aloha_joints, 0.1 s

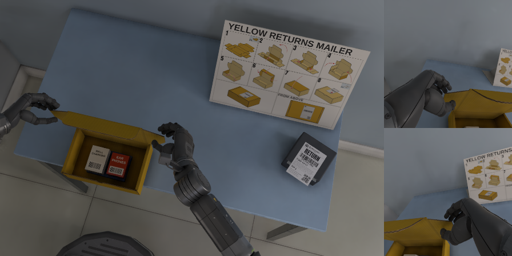R joints 57 64 -61 118 49 -38 94, 513 -162 965, 19 75 -64, 97 -25 -1, 26, tips 15 26 124, 21 67 125, 4 67 125, -12 68 122, -27 70 110. L joints 36 51 -32 120 46 -56 82, 509 150 968, 21 -72 -66, -96 -27 -1, 26, tips 15 -27 124, 21 -68 126, 4 -68 125, -12 -68 122, -28 -71 109. Torso joints 274. Base. Camera 189 -330 2082, 31 7 -95, 24 -97 1
[0.635, 0.884, -0.567, 2.102, 0.794, -0.974, 1.439, 0.27, 0.015, -0.027, 0.124, 0.021, -0.068, 0.126, 0.004, -0.068, 0.125, -0.012, -0.068, 0.122, -0.028, -0.071, 0.109, 0.997, 1.112, -1.064, 2.056, 0.858, -0.671, 1.640, 0.27, 0.015, 0.026, 0.124, 0.021, 0.067, 0.125, 0.004, 0.067, 0.125, -0.012, 0.068, 0.122, -0.027, 0.070, 0.110, 0.274, 0.000, 0.000, 0.000]

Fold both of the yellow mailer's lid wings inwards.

[0.635, 0.885, -0.566, 2.101, 0.795, -0.973, 1.439, 0.18, 0.015, -0.032, 0.124, 0.021, -0.062, 0.126, 0.004, -0.062, 0.125, -0.012, -0.063, 0.122, -0.028, -0.066, 0.109, 0.997, 1.112, -1.064, 2.056, 0.859, -0.670, 1.639, 0.19, 0.015, 0.030, 0.124, 0.021, 0.062, 0.125, 0.004, 0.062, 0.125, -0.012, 0.062, 0.122, -0.027, 0.065, 0.110, 0.274, 0.000, 0.000, 0.000]
